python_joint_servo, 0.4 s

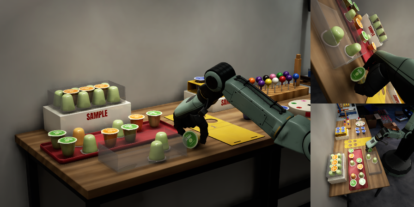R joints 11 10 108 -15 -79 -12, 608 -165 30, -5 -35 -94, 99 -16 0, 29, tips 20 23 148, 20 89 150, 8 53 79, -14 50 70. Torso joints 624. Camera 9 1258 588, 44 -85 -28, -89 -46 -1
arm.servo_j([0.199, 0.167, 1.893, -0.263, -1.378, -0.203])
arm.gripper.move(0.029)
arm.move_thumb(0.020, 0.023, 0.148)
arm.move_index(0.020, 0.089, 0.150)
arm.move_middle(0.008, 0.053, 0.079)
arm.move_ring(-0.014, 0.050, 0.070)
torso.move(0.624)

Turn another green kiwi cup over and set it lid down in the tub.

arm.servo_j([0.289, 0.185, 1.894, -0.076, -1.415, -0.217])
arm.gripper.move(0.030)
arm.move_thumb(0.020, 0.023, 0.149)
arm.move_index(0.020, 0.090, 0.150)
arm.move_middle(0.008, 0.052, 0.089)
arm.move_ring(-0.014, 0.049, 0.078)
